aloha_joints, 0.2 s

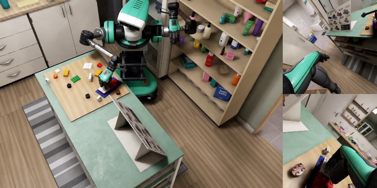R joints -37 145 68 87 67 -88 92, 692 -210 60, 15 -15 -98, 72 -66 21, 0, tips 21 44 80, 17 48 125, 6 44 74, -10 40 66, -22 39 60. L joints 156 61 -70 104 99 -115 45, 425 280 278, 1 0 -100, -100 0 -1, 96, tips 15 12 123, 21 -106 124, 4 -106 125, -13 -107 122, -28 -104 102. Torso joints 74. Base. Camera 1857 -52 1412, -63 5 -78, 7 100 1
[2.728, 1.060, -1.227, 1.807, 1.733, -2.005, 0.778, 1.00, 0.015, 0.012, 0.123, 0.021, -0.106, 0.124, 0.004, -0.106, 0.125, -0.013, -0.107, 0.122, -0.028, -0.104, 0.102, -0.649, 2.539, 1.180, 1.520, 1.167, -1.544, 1.601, 0.00, 0.021, 0.044, 0.080, 0.017, 0.048, 0.125, 0.006, 0.044, 0.074, -0.010, 0.040, 0.066, -0.022, 0.039, 0.060, 0.074, 0.000, 0.000, 0.000]

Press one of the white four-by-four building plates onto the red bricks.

[2.724, 1.061, -1.230, 1.806, 1.730, -2.001, 0.776, 1.00, 0.015, 0.012, 0.123, 0.021, -0.106, 0.124, 0.004, -0.106, 0.125, -0.013, -0.107, 0.122, -0.028, -0.104, 0.102, -0.677, 2.532, 1.156, 1.547, 1.143, -1.517, 1.644, 0.00, 0.021, 0.044, 0.081, 0.017, 0.048, 0.125, 0.006, 0.044, 0.074, -0.010, 0.040, 0.066, -0.023, 0.038, 0.059, 0.074, 0.000, 0.000, 0.000]
